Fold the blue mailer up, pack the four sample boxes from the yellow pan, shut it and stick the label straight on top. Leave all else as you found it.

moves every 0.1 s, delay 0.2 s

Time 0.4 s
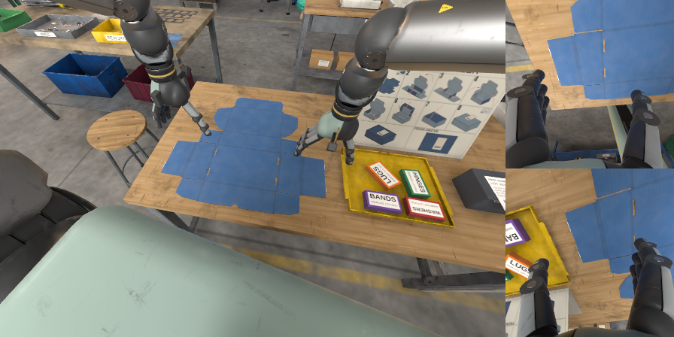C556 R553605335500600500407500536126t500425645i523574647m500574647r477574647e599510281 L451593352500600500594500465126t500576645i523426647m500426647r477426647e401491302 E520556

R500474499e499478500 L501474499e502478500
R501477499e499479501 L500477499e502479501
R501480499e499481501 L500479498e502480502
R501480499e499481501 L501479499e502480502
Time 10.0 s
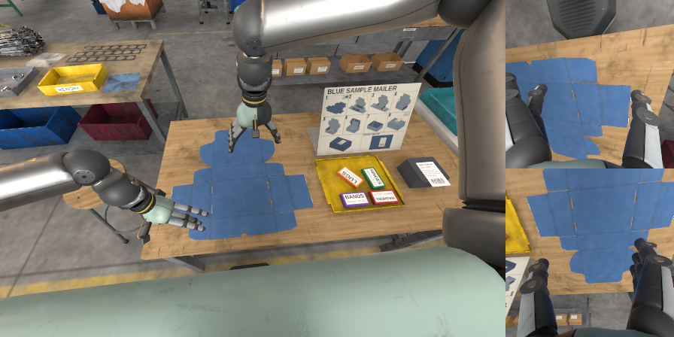C556 R502606348500600500400500490126t500425645i523574647m500574647r477574647e567511320 L440650299522598500403522505126t500576645i523398629m500426647r477398629e363559267 E494556

L499500500499494505500e508492516
L498500500500495504500
L498500500500496504500e504493510
L499500499500497503500
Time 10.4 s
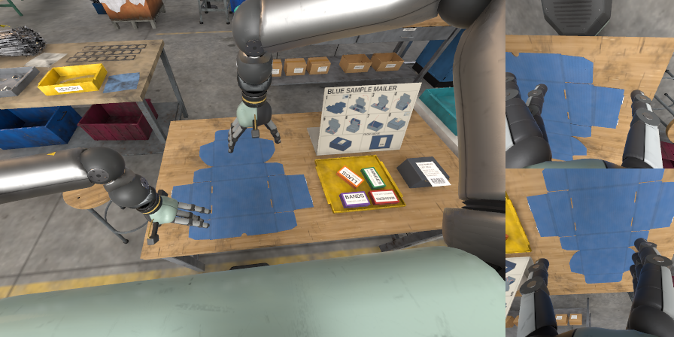C556 R501606347500600500400500490126t500425645i523574647m500574647r477574647e567511320 L439650299514599500401514494126t500576645i523398629m500426647r477398629e366555273 E494556

hold
hold
hold
hold
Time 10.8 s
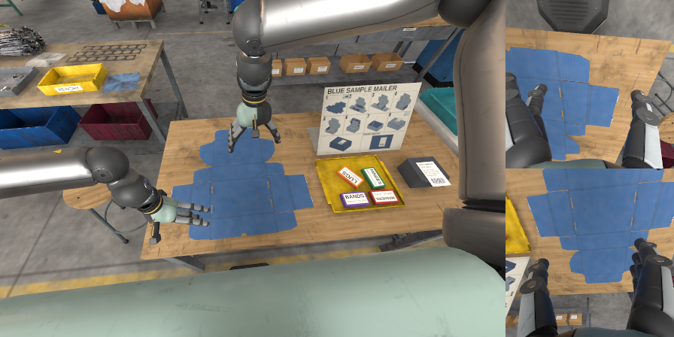C556 R502605347500600500400500490126t500425645i523574647m500574647r477574647e567510320 L438651299511599501401511490126t500576645i523398629m500426647r477398629e367554275 E494556

L501499498
L501498498
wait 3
Ri500502499r500502499
Ri500510496r500510496
Ri500517491r500517491
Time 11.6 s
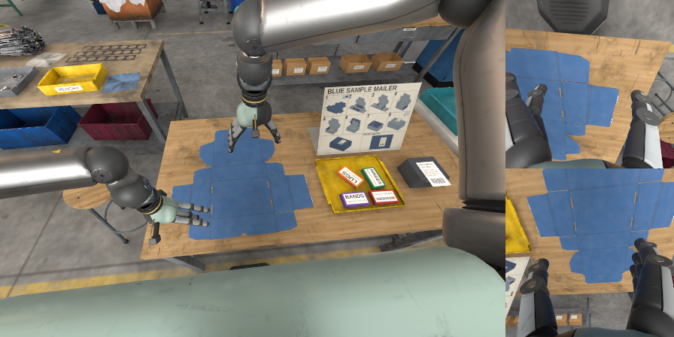C556 R502605348500600500400500490126t500425645i523574647m500574647r477574647e567510320 L438650299511599501401511490126t500576645i523398629m500426647r477398629e367554275 E494556

Ri500515492r500515492
Ri500516490r500516490
Ri500515489r500515489
hold
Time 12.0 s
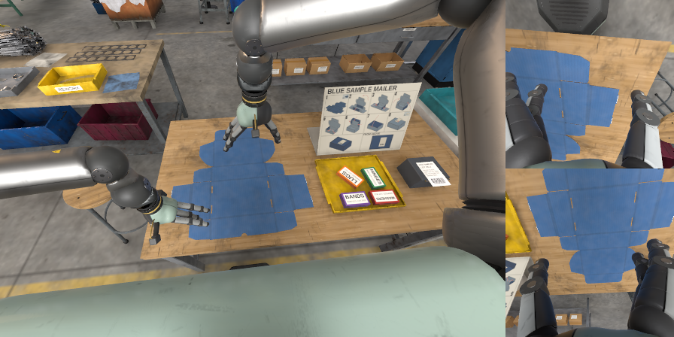C556 R502605347500600500400500490126t500424645i523592637m500574647r477592637e567510320 L438650299511599501401511490126t500576645i523398629m500426647r477398629e367554275 E494556

hold
Ri500503497r500503497
R504503497t500504500m500497500 L502499499500500501500t500497500m500504500
R508508493t500507500m500493500 L502500499t500493500m500507500
R511512490t500510500m500491500 L502500500500500502500t500490500m500509500
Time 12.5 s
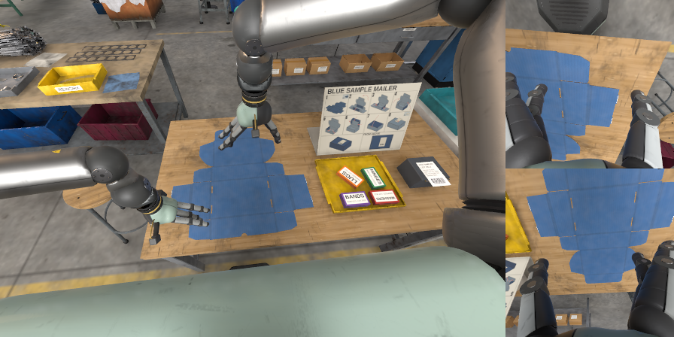C556 R502606347500600500400500490126t500425645i523600631m500573647r477600631e568511320 L439650299510599501401510490126t500575645i523398629m500427647r477398629e367554276 E494556

R512513489t500510500m500490500 L502500499t500489500m500510500
R512513489t500509500m500490500 L502500499500500502500t500491500m500510500
R511512489t500508500m500489500 L502500499t500492500m500511500
R511512489t500506499m500489499 L502500500500500502500t500494500m500511500
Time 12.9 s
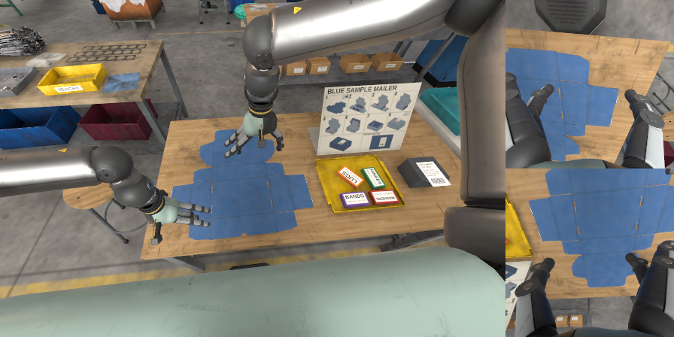C556 R506612343500600500400500490106t500437646i523600632m500561647r477600632e573514320 L439651299508600501401508490106t500563646i523398629m500440647r477398629e369554278 E494556

R511513489t500506499m500489499 L502501499t500494499m500511500
R512513489t500506499m500489498 L502501499500500502500t500494499m500511498
R512513489t500507500m500489495e508504500 Lt500493499m500511493
R511512489t500508500m500489490 L502500500500500501500t500492500m500511489
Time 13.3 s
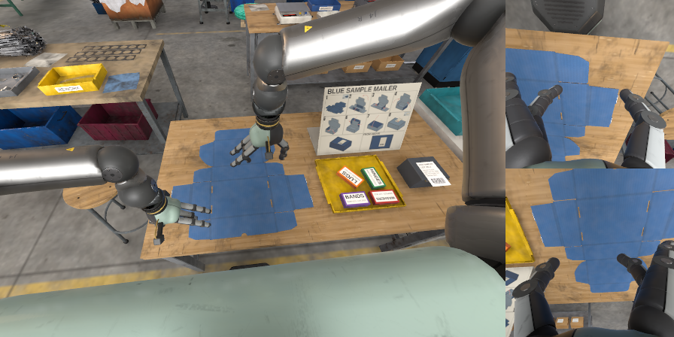C556 R511618339500600500400500490085t500444645i523600632m500547646r477600632e577517321 L439651299505600500401505490085t500556645i523398629m500453646r477398629e370554281 E494556

R511512489t500509499m500490487 L501500499500500502500t500491499m500511486
R511513489t500510496m500490489 L501500499t500491496m500510490
R512513489t500510493m500490494 L502500499500500502500t500491493m500510495
R512512489t500509490m500490498 L502501499t500491490m500510498
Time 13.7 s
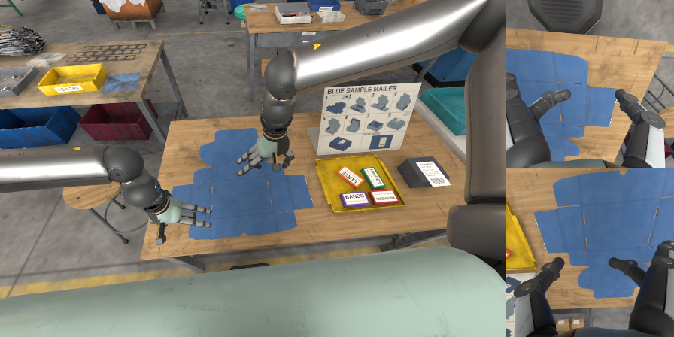C556 R516624334500600500400500490061t500453644i523600632m500532633r477600632e581519321 L439652299503600500401503490061t500547644i523398629m500468632r477398629e372554283 E494556

R512513489t500509488m500494500 L502501499500500502500t500490487m500506499
R512513489t500509490m500495500 L501501499t500490490m500505500
R512513489t500509494 L501501499500500501500t500491494
R511513488500500501500t500507498 L501501499t500493498
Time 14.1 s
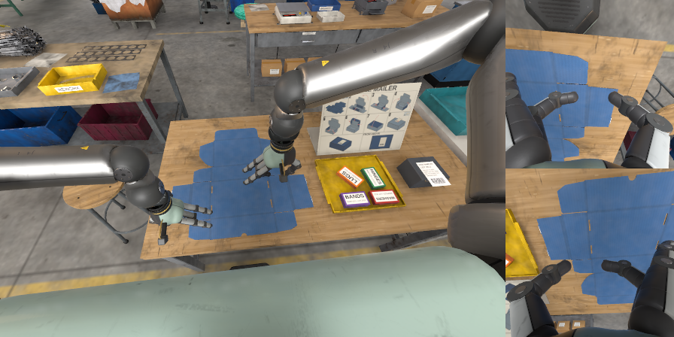C556 R521630330500600500400500490040t500466631i523600632m500523631r477600632e585523321 L440652299501600500401501490039t500533631i523398629m500477630r477398629e374555285 E494556

R511513488500500502500t500506500 L501501499500500499500t500494500m500501500
R512513488t500506501 L501501499t500494501
R513513489500500502500t500504500i500502498m500497499r500502498 L501501499501500498500t500496500m500503499
R513514489t500506498i500500499m500492497r500500499e513508497 L502502499t500499500m500500499
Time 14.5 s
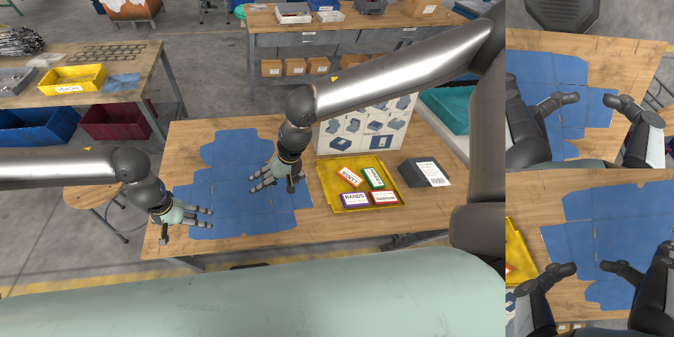C556 R525636325498600500401498490030t500474629i523600632m500522631r477600632e590527320 L440653299501600500401501490030t500526629i523398629m500479631r477398629e373555285 E494556

R512514488500500502500t500501500i500503497m500501500r500503497 L501502499500500498500m500501500
R512513488t500501500i500503498m500502501r500503498 L501502499t500499500m500499500
R512514488500500502500i500502498r500502498 L501502499500499498500
R512514488500500502500i500504496r500504496e521521494 L501502500
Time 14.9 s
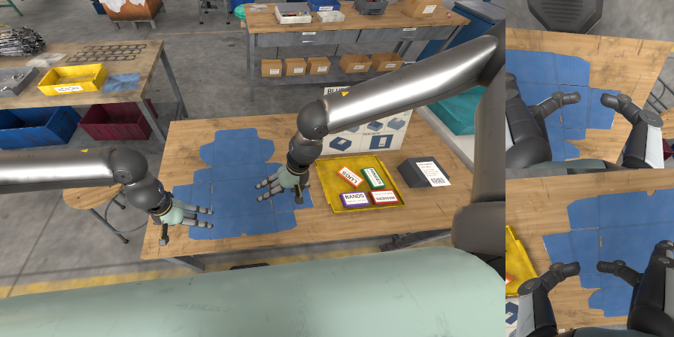C556 R531643321496600500401496490025t500477629i523599633m500520630r477599633e596531319 L440654299504600500401504490027t500524629i523398629m500480630r477398629e372556283 E494556

R513514488500500502500m500501500e521523493 L501502500501500498500e498499497
R513514488500500502500e519520492 L501502499
R512513488e519522491 L500502499500500498500
R512513488500500502500e519521489 L501503499500500498500
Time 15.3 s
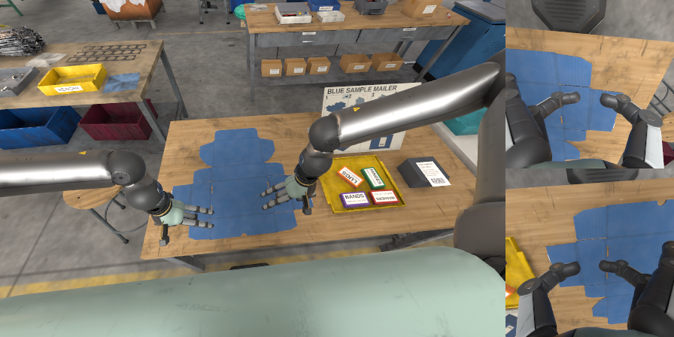C556 R536649316492600499401492490026t500477629i523602629m500521631r477602629e605540316 L441656299507600501401507489027t500524629i523398629m500479630r477398629e371557281 E494556

R513514488e517516489 L501502499
R511519489500500501500e511515493 L502508499500500499500
R506527491500500501500e506522496 L503520499500500498500
R501534495500500501500e503531497 L504529499
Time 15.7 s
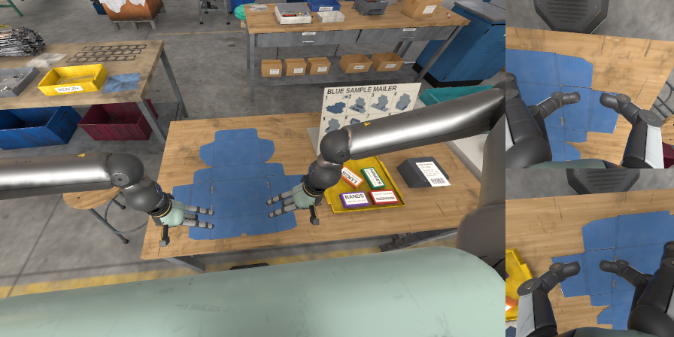C556 R541657311490600499401490490026t500477629i523603629m500521631r477603629e612548311 L441658300509600501401509489027t500523629i523398629m500479630r477398629e370558281 E494556

R498537497e497531500 L504535499
R498533498e493524502 L503533500
R499526499 L502526499
R500516499 L500516498
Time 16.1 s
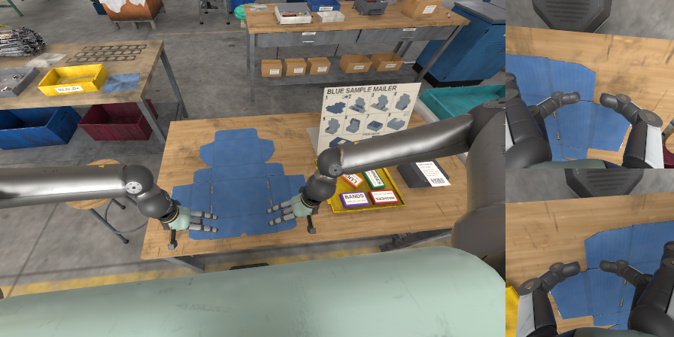C556 R541672310490599499401490490026t500477629i523603629m500521631r477603629e611560311 L443672300510600501401510489027t500523629i523398629m500479630r477398629e373566282 E494556

L500506498
hold
Lt500500502m500500501
Rt500499502 Lm500499502
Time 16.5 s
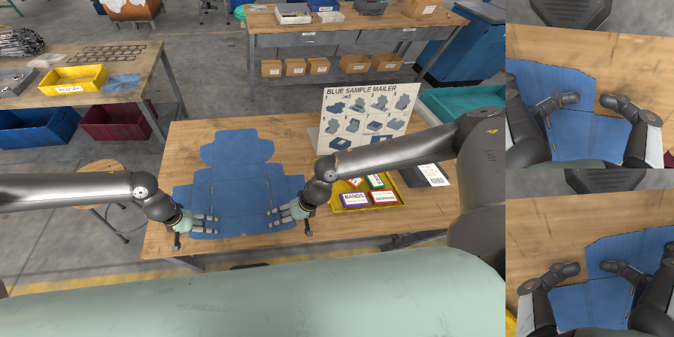C556 R541676311490599499401490490026t500478628i523603629m500521630r477603629e610563312 L443676300510600501401510489026t500522627i523398629m500479629r477398629e373568283 E494556

R500503498m500500501 L500504498t500501503
R500504498 L500505498
R500505497t500498503 L499505498t500501504m500499503
hold
hold
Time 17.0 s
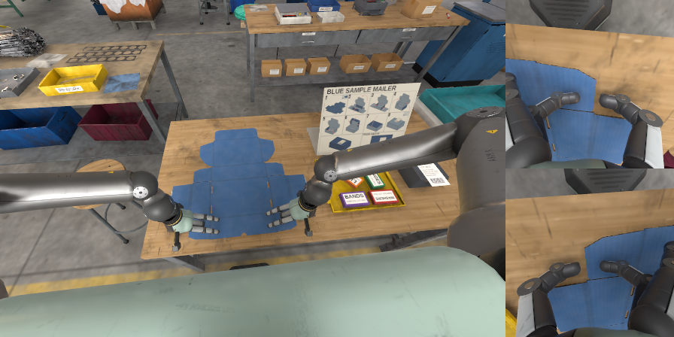C556 R541676311490599500401490490026t500478627i523603629m500521630r477603629e610563312 L442676300510599502401510489026t500522627i523398629m500479629r477398629e373568283 E494556

Rt500498504m500500502 Lt500502504
Lm500500503
R498504497t500497504 L502505498t500503504
R494503497t500497504 L506504499
R490502497 L509502500t500503504m500499503
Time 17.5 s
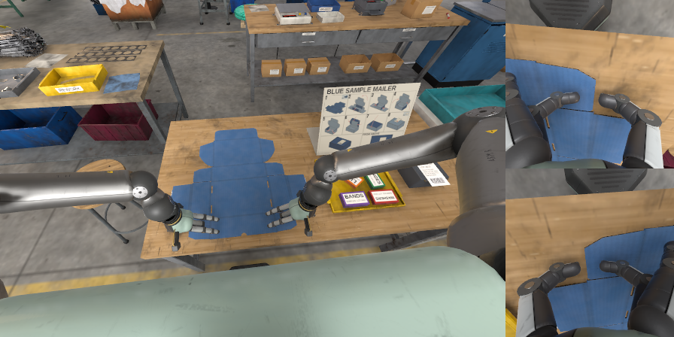C556 R540676311490599500401490490026t500478628i523603629m500521630r477603629e610563312 L442675301510600502401510489025t500522628i523398629m500479630r477398629e373568283 E494556

R488501497t500498504m500502502 L511501500t500502504
R491500497 L509501500m500496503
R495500498 L506500499m500497502
R497500498t500501502m500500499 L504499499m500497501
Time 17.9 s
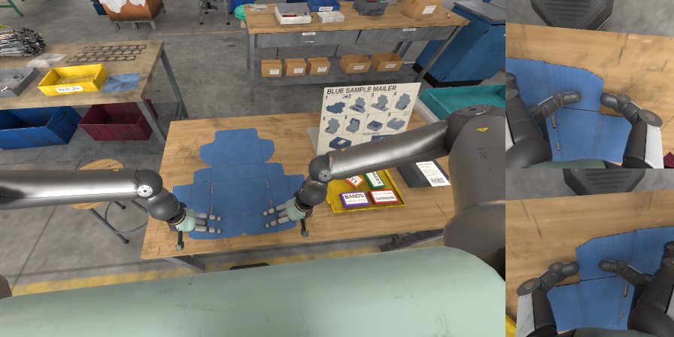C556 R537675310490600499401490490029t500475630i523603629m500521632r477603629e607564314 L445675301509600501401509489027t500525630i523398629m500480632r477398629e376568285 E494556

R498498498 L503498499t500498501m500498500
R498497498t500503501 L502497499t500497500m500500498
R499495498t500504500 L501496499t500496499m500501498
R498489499500500503500t500505499 L503489499501500497500t500495498
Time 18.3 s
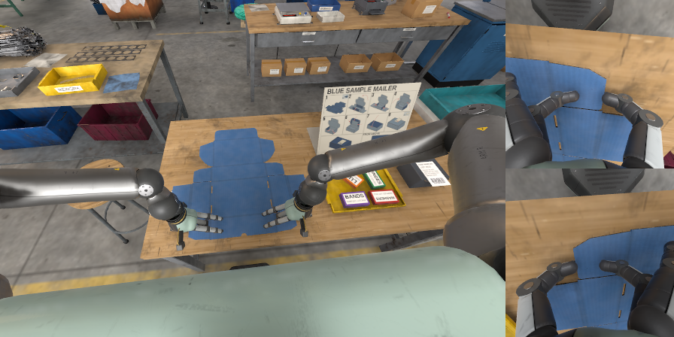C556 R537674309490599499401490490030t500473632i523603629m500521631r477603629e607563314 L446674300510600501401510489032t500527632i523398629m500477632r477398629e376568285 E494556

R495480499499500507500t500506498 L506479500501500493500t500494497
R491474497499500511500t500506497 L509474500501500489500
R486473497499500514500t500508496 L513473500502500486500t500492496
R482476497498500516500t500509495e522492482 L518476501502500485500t500491495e486491479
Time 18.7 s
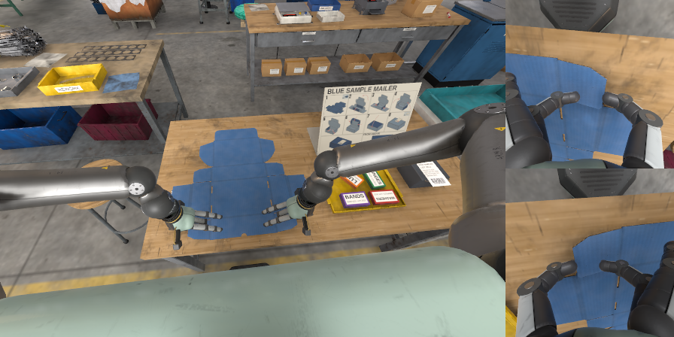C556 R536667309482598498402481490031t500472633i523603629m500521631r477603629e614560309 L447667300518598502402518489032t500528632i523398629m500478631r477398629e370565279 E494556

R478479497498500517500t500511494 L522480501501500483500t500490495e488494481
R474484497498499519500t500511495 L525485502501500481500t500490496
R474490496497499519500t500508498 L525490502502500481500
R478495497497500519500 L523495501502500480500
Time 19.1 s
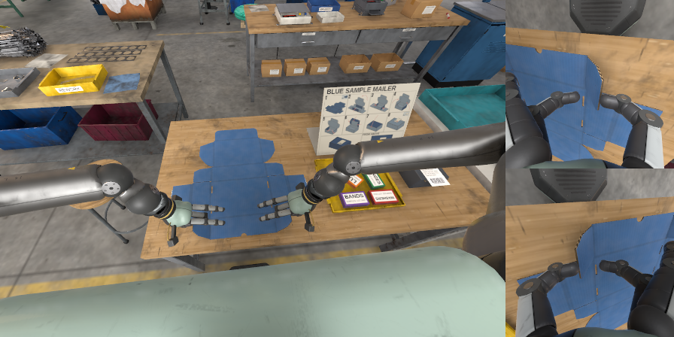C556 R527657309459591496409459490023t500480625i523603629m500521631r477603629e623558301 L455657302541591504409541490023t500519625i523398629m500478631r477398629e364562270 E494556

R482499497498501520500t500500502 L519499501502500480500t500500502
R485502497498501520500t500497503 L515502500502500481500t500503504
R487504498498500520500t500496503 L514504500502500480500t500504504
R487505498498500519500t500495503 L513506500503499481500t500505504
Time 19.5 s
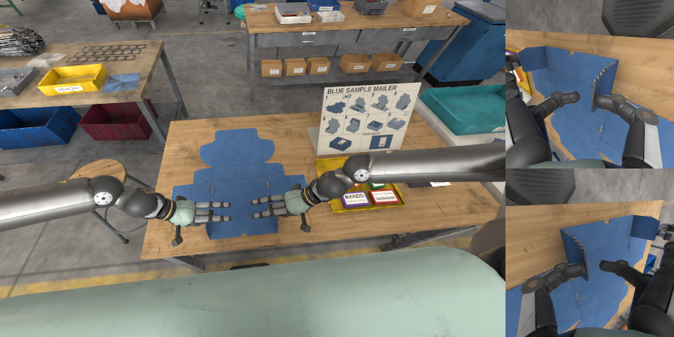C556 R519656307435576493425435493020t500483626i523603629m500521631r477603629e628563293 L464656302564576506424565492021t500517626i523398629m500478631r477398629e362566262 E494556

R486507497498500519500t500495503 L514507500503499481500t500505503
R486510497499500515500 L515510500502500485500t500504502
R487515498t500496502e489515509 L514515501501500493500t500504501
R490518498500501502500e488513511 L511518500500500498500e509512513
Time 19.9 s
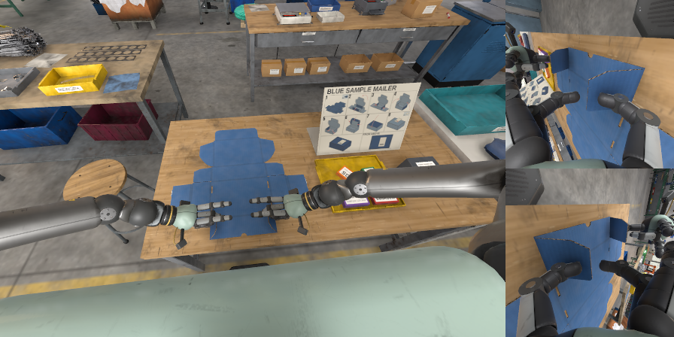C556 R512659307418556491444417494025t500479629i523603629m500521631r477603629e628571291 L471659303582556509444583494025t500522630i523398629m500478631r477398629e362573260 E494556

R494518498t500497501 L506518499
R498514498500500500500 L502513499
L500507498t500503500
R504495499500500499500 L497496498500500501500
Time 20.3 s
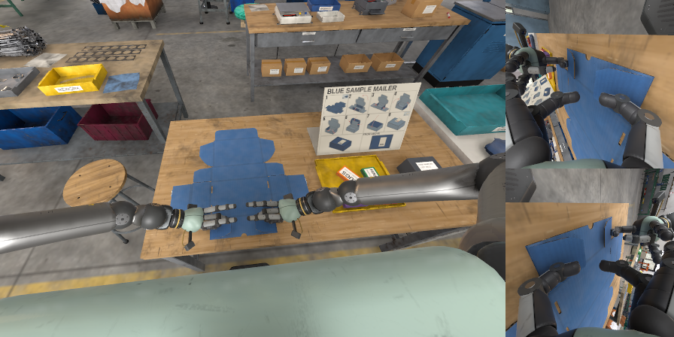C556 R509665307417555491446416494024t500479628i523603629m500521631r477603629e624575294 L473665304583555509445583494024t500520628i523398629m500478631r477398629e365577264 E494556

R510476500500500497500t500494502 L491477498499500503500t500506502
R516463502501500492500 L484463499499500508500t500505502
R521463501502500486500t500499500 L478462497499500514500t500501500
R522474509502500484500t500501499 L476474504498500516500t500499500
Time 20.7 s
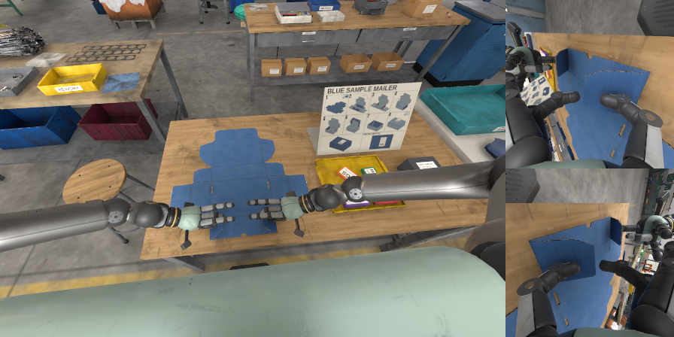C556 R514657307421561492440420494028t500475630i523603629m500521631r477603629e629568290 L469657303579561509440579493029t500525630i523398629m500478631r477398629e362570259 E494556

R520486525501499483500t500502499e495477513 L475486520498500517500t500498499
R517496539501499483500e485480525 L474495534498500517500
R516501548502500484500e479485529 L474501543498501516500
R516503549502500484500e477488529 L475504545498501516500t500499500
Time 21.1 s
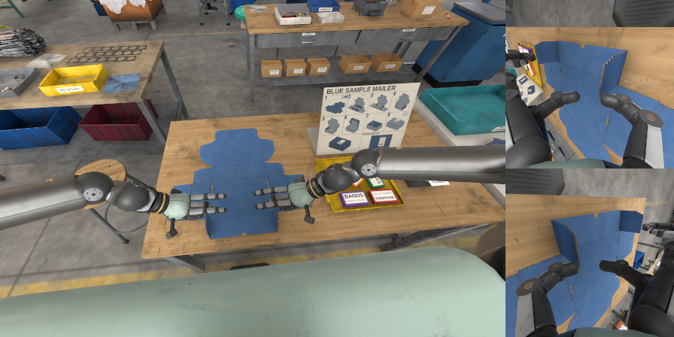C556 R523651318438578494422438492027t500476629i523603629m500521631r477603629e628558295 L458650311561579507422562491028t500524629i523398629m500478631r477398629e361562263 E494556

R516503548502500484500e472487531 L475503544498500517500e519490540
R512502536501500487500 L481501533499500513500e517490532
R505500517 L492499516500500506500
R501500502501500498500
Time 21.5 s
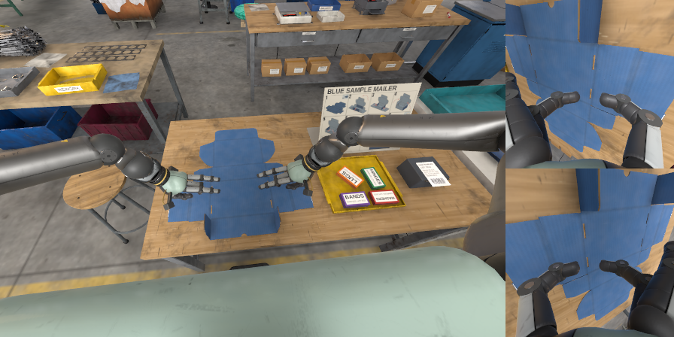C556 R529652337456590495411456491027t500477629i523603629m500521631r477603629e619553305 L448652328543590504410543490027t500523629i523398629m500478631r477398629e368558276 E494556

hold
L500499498
hold
hold
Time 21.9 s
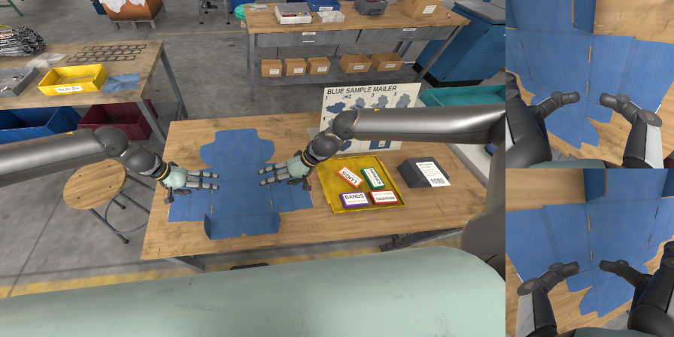C556 R530652338458591496410458491027t500477629i523603629m500521631r477603629e618553307 L447652329542591505410542490027t500523629i523398629m500478631r477398629e368558278 E494556

L499501500
hold
hold
hold
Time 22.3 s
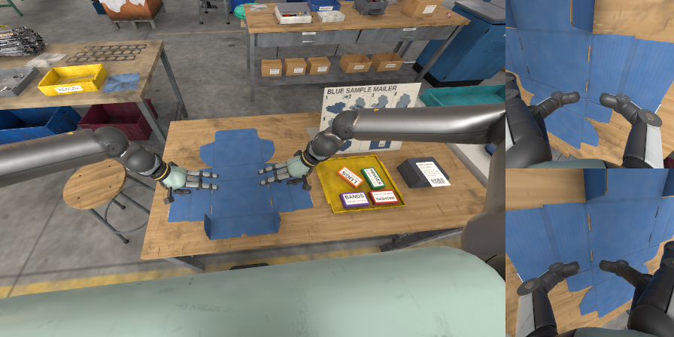C556 R530653338458591496410458491027t500477629i523603629m500521631r477603629e618553306 L447653329542591505410542490027t500523629i523398629m500478631r477398629e368558277 E494556

hold
R503510516501500495500 L495510515499500506500
R506521533501500489500 L489520530499500511500
R506525540501500487500 L488524537499500512500
R506524539501500487500 L487524537499500513500
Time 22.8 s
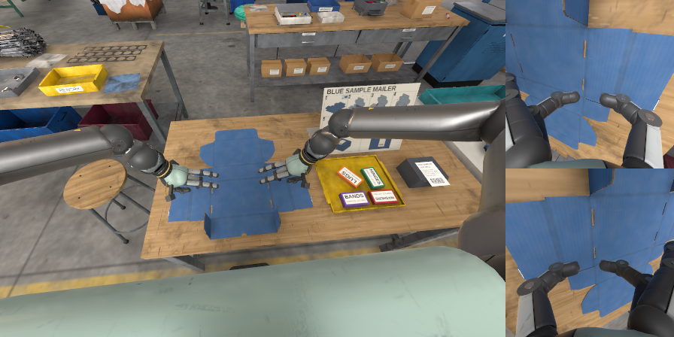C556 R531657345465594496407465490027t500477629i523603629m500521631r477603629e611554312 L444657337535594504407535490027t500523629i523398629m500478631r477398629e373559285 E494556

R506523537502500487500e457505524 L487523535499500513500
R506522535502500488500e455507522 L488522532499500513500
R505521528502500490500e461510516 L491521525500500510500
R504520518502500493500e470511511 L494520517500500507500
